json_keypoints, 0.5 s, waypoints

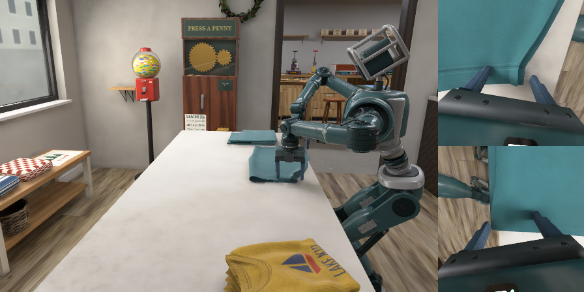R 371 -64 820, -9 3 -100, 82 57 -6, 90. L 308 368 821, -4 -9 -100, -99 -14 5, 84. Base. Camera 34 1610 1296, 41 -87 -27, -90 -43 0
{"right": {"points": [381.7, -67.6, 939.1, 325.5, -95.1, 822.7, 416.0, -32.0, 816.6]}, "left": {"points": [312.7, 378.1, 940.5, 256.3, 360.3, 823.8, 359.3, 374.7, 818.3]}, "base": [0.0, 0.0, 0.000]}

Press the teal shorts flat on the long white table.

{"right": {"points": [382.0, -68.7, 944.4, 326.1, -95.3, 828.6, 413.2, -34.5, 821.6]}, "left": {"points": [312.5, 378.3, 945.3, 254.5, 360.1, 829.5, 357.2, 374.5, 822.5]}, "base": [-0.1, 0.0, 0.000]}
